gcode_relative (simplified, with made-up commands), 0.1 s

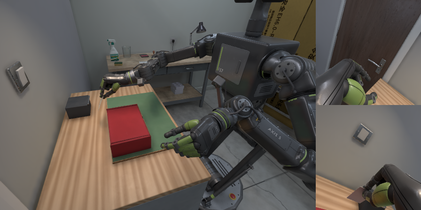R 664 -120 160, 61 -2 -79, 78 -17 61, 0, tips 15 41 124, 17 51 126, 6 45 63, -10 42 56, -22 41 51. L 501 264 202, 80 -40 -45, -52 -84 -17, 17, tips 15 -25 124, 15 -69 126, 6 -43 74, -10 -40 66, -21 -39 59. Base. Camera 622 529 502, -27 -79 -54, -95 32 2

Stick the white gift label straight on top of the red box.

T1 G91 G1 X-8.6 Y13.4 Z0.3 A0.0 B0.0 C-0.4 S0.0
T2 G91 G1 X0.0 Y0.0 Z0.0 A0.0 B0.0 C0.0 S16.7
